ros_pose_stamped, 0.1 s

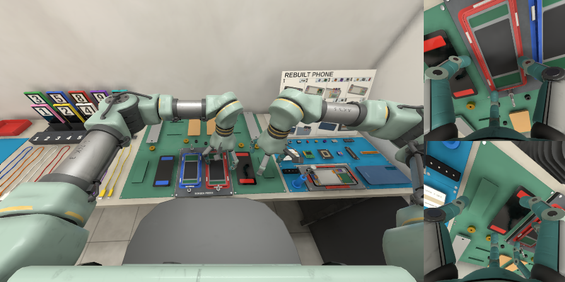R 406 -197 69, 0 0 -100, -3 100 0, 99, tips 0 -58 147, 50 29 146, -50 29 147. L 434 -39 37, -7 3 -100, -24 97 4, 92, tips 0 54 147, 47 -27 146, -47 -27 147. Base. Head 0 48. Camera 106 -2 517, 67 0 -75, 0 -100 0
right_pose: {position: {x: 0.4056, y: -0.1965, z: 0.0688}, orientation: {x: 0.017, y: -1.000, z: 0.000, w: 0.002}}
right_gripper: {position: 0.0992}
right_thumb: {thumb_x: 0.0000, thumb_y: -0.0576, thumb_z: 0.1467}
right_index: {index_x: 0.0496, index_y: 0.0288, index_z: 0.1465}
right_middle: {middle_x: -0.0499, middle_y: 0.0292, middle_z: 0.1467}
left_pose: {position: {x: 0.4337, y: -0.0389, z: 0.0370}, orientation: {x: 0.123, y: -0.992, z: -0.018, w: 0.035}}
left_gripper: {position: 0.0924}
left_thumb: {thumb_x: 0.0000, thumb_y: 0.0536, thumb_z: 0.1467}
left_index: {index_x: 0.0473, index_y: -0.0271, index_z: 0.1465}
left_middle: {middle_x: -0.0474, middle_y: -0.0269, middle_z: 0.1466}
base: {forward: 0.0000, left: 0.0000, turn_left: 0.000}
head: {pan: -0.001, tilt: 0.837}

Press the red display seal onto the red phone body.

right_pose: {position: {x: 0.4055, y: -0.1965, z: 0.0688}, orientation: {x: 0.017, y: -1.000, z: 0.000, w: 0.002}}
right_gripper: {position: 0.0994}
right_thumb: {thumb_x: 0.0000, thumb_y: -0.0578, thumb_z: 0.1467}
right_index: {index_x: 0.0500, index_y: 0.0290, index_z: 0.1465}
right_middle: {middle_x: -0.0499, middle_y: 0.0293, middle_z: 0.1466}
left_pose: {position: {x: 0.4308, y: -0.0398, z: 0.0367}, orientation: {x: 0.132, y: -0.991, z: -0.018, w: 0.032}}
left_gripper: {position: 0.0770}
left_thumb: {thumb_x: 0.0000, thumb_y: 0.0534, thumb_z: 0.1470}
left_index: {index_x: 0.0469, index_y: -0.0270, index_z: 0.1465}
left_middle: {middle_x: -0.0354, middle_y: -0.0207, middle_z: 0.1464}
base: {forward: 0.0000, left: 0.0001, turn_left: 0.000}
